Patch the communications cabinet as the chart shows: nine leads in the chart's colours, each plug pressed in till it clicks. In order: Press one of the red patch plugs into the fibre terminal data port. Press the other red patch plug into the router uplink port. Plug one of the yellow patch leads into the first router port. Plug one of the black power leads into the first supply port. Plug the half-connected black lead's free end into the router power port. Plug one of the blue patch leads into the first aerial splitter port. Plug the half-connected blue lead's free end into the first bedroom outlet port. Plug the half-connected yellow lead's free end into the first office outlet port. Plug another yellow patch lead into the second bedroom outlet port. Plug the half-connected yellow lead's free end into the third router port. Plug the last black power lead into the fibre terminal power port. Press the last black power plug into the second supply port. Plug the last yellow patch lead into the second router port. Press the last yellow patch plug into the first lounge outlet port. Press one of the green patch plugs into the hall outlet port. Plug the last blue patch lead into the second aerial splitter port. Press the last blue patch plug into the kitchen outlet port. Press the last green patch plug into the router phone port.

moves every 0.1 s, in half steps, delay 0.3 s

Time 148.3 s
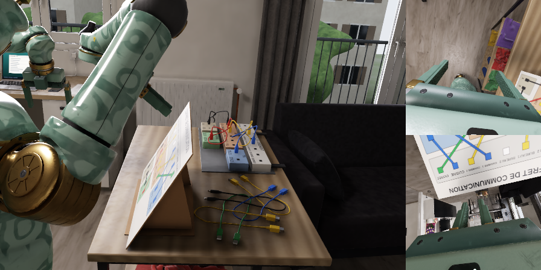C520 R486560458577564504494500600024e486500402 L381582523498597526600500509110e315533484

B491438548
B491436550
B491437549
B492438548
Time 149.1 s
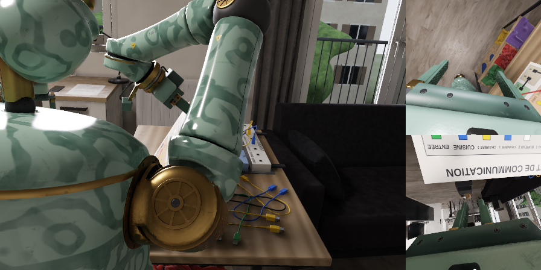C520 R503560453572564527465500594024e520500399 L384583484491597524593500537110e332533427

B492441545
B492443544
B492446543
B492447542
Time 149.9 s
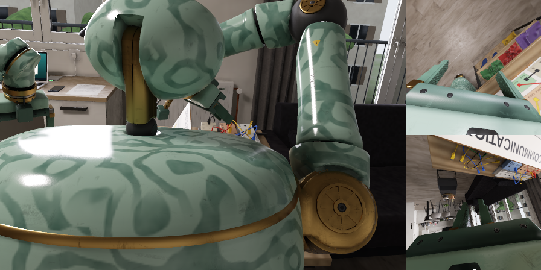C520 R519560452562564545441500581024e550500405 L397582450484597521579500561110e362533381

B494464528
B495467525
B495471523
B496476519
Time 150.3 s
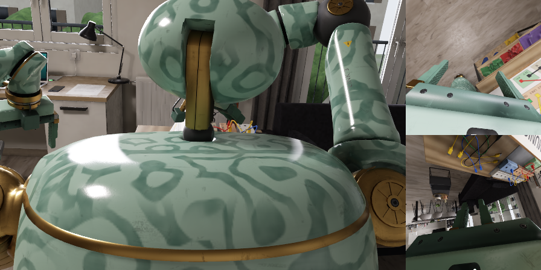C520 R525560453557564551433500575024e560500409 L403582439482597519573500569110e375533367

B497480515
B497484513
B498489509
B499493505
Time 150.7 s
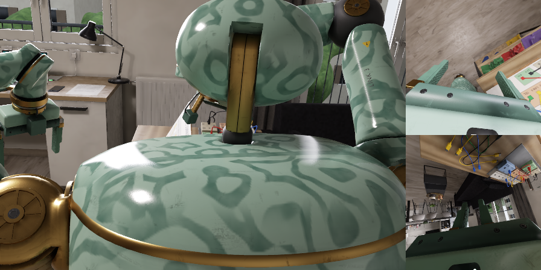C520 R529560454554564555429500570024e567500412 L408582432481597518568500573110e385533359

B499496503
B499495504
B498488509
B496479516
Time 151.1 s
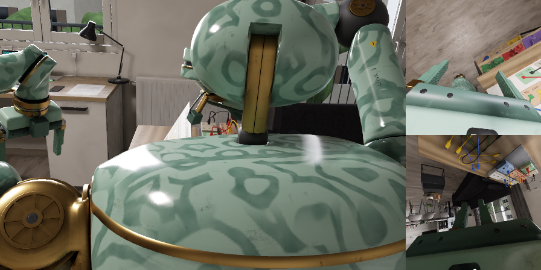C520 R530560454553564556427500569024e569500413 L409582430481597517567500574110e388533356

B494471522
B493463528
B493457534
B492452538
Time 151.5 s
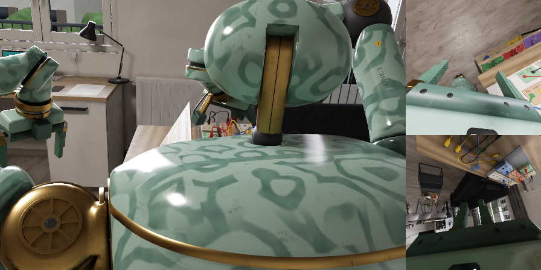C520 R533560455550564558424500565024e573500416 L414583425480597516563500577110e395533350

B491448540
B491444543
B491442544
B491443544
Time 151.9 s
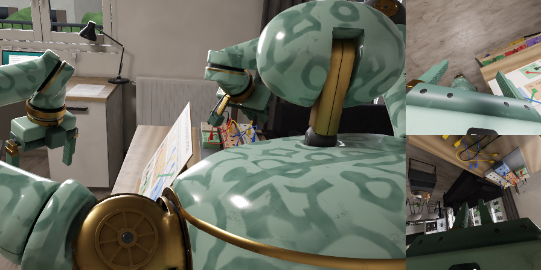C520 R539560457543564563417500557024e584500423 L424583414479597514554500584110e415533337

B491444543
B491446541
B491451538
B492455535
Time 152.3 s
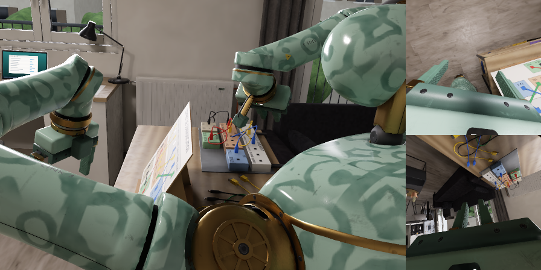C520 R547560461534564569411500545024e596500433 L439582403477597511542500591110e440533325

B493461530
B495469524
B496475519
B497484512
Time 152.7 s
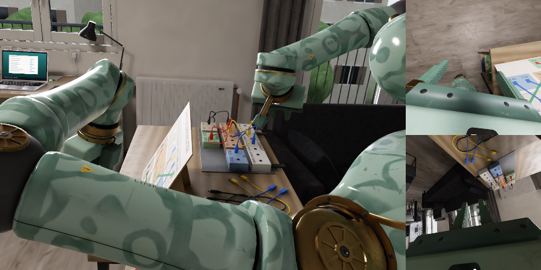C520 R553560465527564572406500535024e605500442 L452582395476597509532500595110e461533318

B498493506
hold
hold
hold
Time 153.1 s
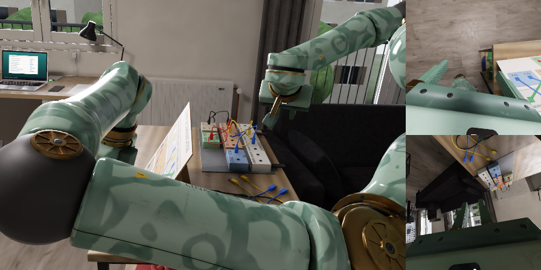C520 R555560466524564573405500531024e607500446 L457582393475597507528500596110e469533316

hold
hold
hold
hold
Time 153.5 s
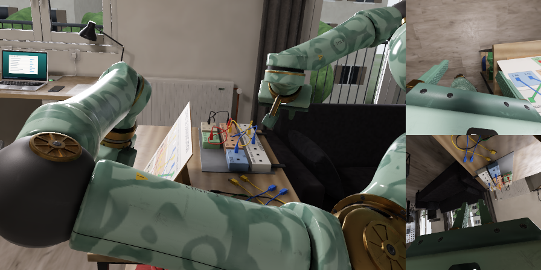C520 R555560466524564573405500531024e607500446 L456582393475597507528500596110e469533316

hold
hold
B500497503
B499490509
B499481516
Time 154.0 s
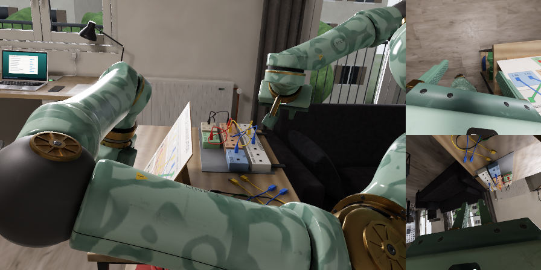C520 R555560466524564573405500531024e607500446 L456582393475597507528500596110e469533316

B499473523
B498465530
B498458537
B499452543
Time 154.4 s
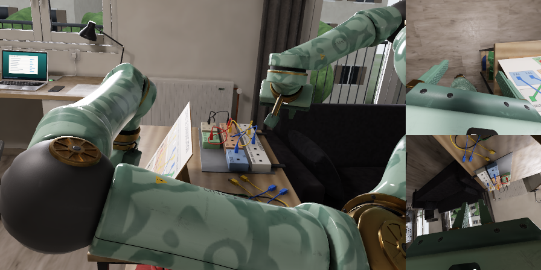C520 R556560468520564574404500526024e609500451 L461582390475597506524500597110e477533314

B499447546
B498443549
B498440552
B498438553
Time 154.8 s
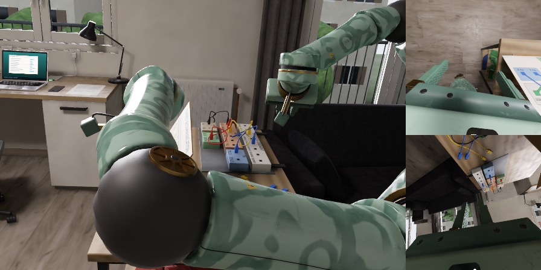C520 R557560474511564576401500514024e612500463 L473582385475597503511500599110e498533312

B499438554
B499439554
B498441551
B498444548
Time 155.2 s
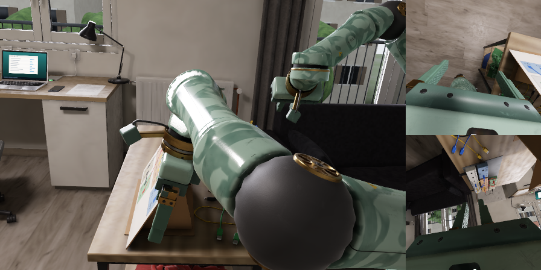C520 R558560482498564577400500498024e614500481 L490582380474597499495500600110e527533312

B499448545
B499455539
B498460535
B498468528
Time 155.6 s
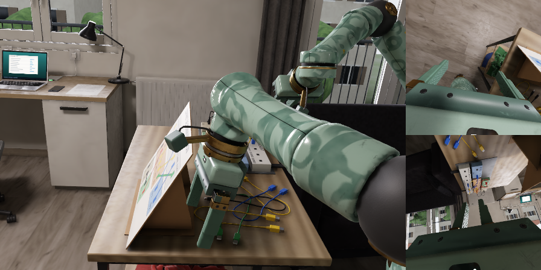C520 R558560490487564575401500483024e613500496 L505582379475597495480500598110e552533317

B499476521
B499484513
B499492506
B501494505
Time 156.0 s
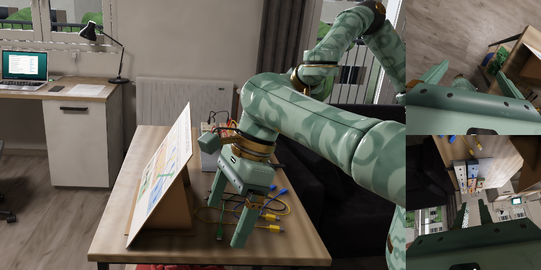C520 R557560494480564574403500474024e612500506 L515582379475597493471500596110e567533321

B504486510
B507475518
B511465526
B514456533
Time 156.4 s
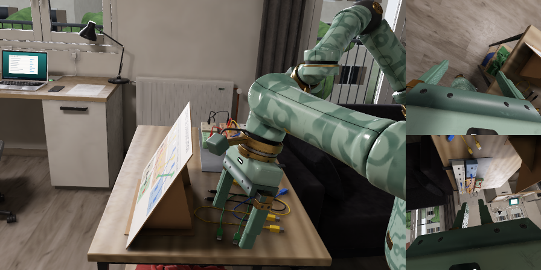C520 R556559495478564574404500471024e610500509 L516583379476597493469499595110e570533324

B516448540
B517444543
B518441544
B518440545
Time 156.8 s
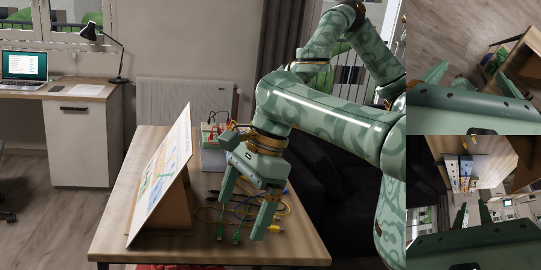C520 R549560505471564571407500462024e602500524 L521583385476597490459500591110e580533335

B518442543
B517445541
B514452536
B511461529
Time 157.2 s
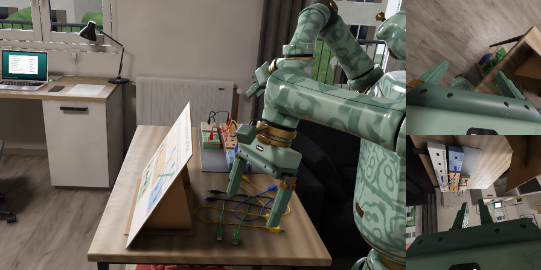C520 R538560516461564566413500450024e588500542 L527582394478597487447500585110e592533352

B508471522
B506481514
hold
hold
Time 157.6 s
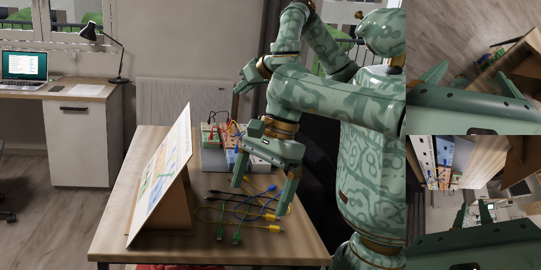C520 R531560523456564563418500443024e579500551 L530582400479597485440500580110e598533362

hold
hold
hold
hold
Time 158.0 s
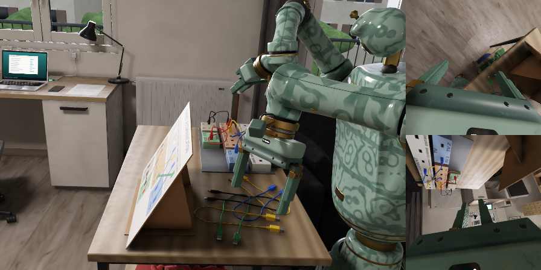C520 R529560523455564562419500441024e576500554 L531583400479597485439500579110e600533366

hold
hold
hold
R501502502500500500507
